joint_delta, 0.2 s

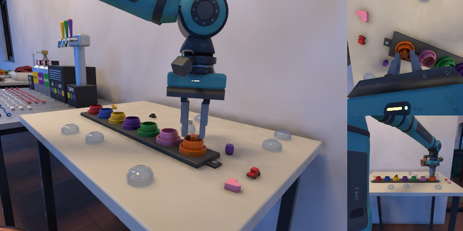R joints 57 2 107 0 72 -77, 386 -501 57, 0 0 -100, -34 94 0, 25. Camera 0 -680 191, 84 50 -23, 52 -86 4

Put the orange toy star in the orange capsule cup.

R500501504500494500496
